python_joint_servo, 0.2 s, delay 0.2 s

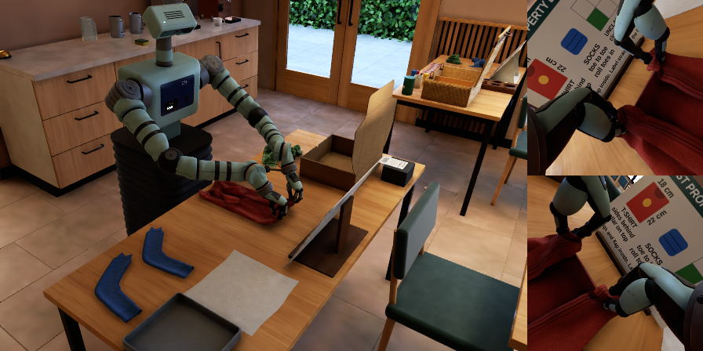R joints 61 21 -53 58 52 -59 48, 635 -56 52, 0 0 -100, 95 31 0, 0, tips 12 27 105, 18 39 104, 4 40 106. L joints 56 19 -43 61 47 -64 45, 629 65 50, 0 0 -100, -95 30 0, 0, tips 13 -26 104, 18 -40 105, 3 -39 106. Torso joints 253. Base. Camera 1300 -1157 968, -48 72 -50, 82 57 2
right.servo_j([1.062, 0.360, -0.924, 1.019, 0.905, -1.025, 0.830])
right.gripper.move(0.000)
right.move_thumb(0.012, 0.027, 0.105)
right.move_index(0.018, 0.039, 0.104)
right.move_middle(0.004, 0.040, 0.106)
left.servo_j([0.971, 0.326, -0.755, 1.073, 0.816, -1.119, 0.787])
left.gripper.move(0.000)
left.move_thumb(0.013, -0.026, 0.104)
left.move_index(0.018, -0.040, 0.105)
left.move_middle(0.003, -0.039, 0.106)
torso.move(0.253)
base.move(0.000, 0.000, 0.000)

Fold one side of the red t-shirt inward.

right.servo_j([1.023, 0.445, -0.898, 1.281, 0.873, -1.188, 0.983])
right.move_thumb(0.018, 0.065, 0.085)
right.move_index(0.014, 0.016, 0.091)
right.move_middle(0.005, 0.026, 0.097)
left.servo_j([0.917, 0.395, -0.725, 1.325, 0.812, -1.271, 0.899])
left.move_thumb(0.017, -0.063, 0.085)
left.move_index(0.014, -0.016, 0.090)
left.move_middle(0.005, -0.026, 0.098)
